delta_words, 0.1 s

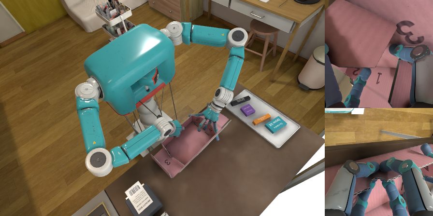R -43 932 480, 30 88 38, 95 -28 -11, 0, tips 0 -9 121, 11 0 120, 0 5 123, -6 0 122. L 79 946 480, -52 72 -46, 55 69 48, 42, tips 0 29 123, 99 0 106, 0 -27 123, -96 0 109. Base. Camera 1739, -12 82 55, 99 14 0

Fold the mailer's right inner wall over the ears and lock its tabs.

R right 2 down 8 tipaway 0 close 1t500529475i466500465m500461454r538500456 L left 6 cw 1 close 3t500496500i500500499m500500500r502500500 B500500500
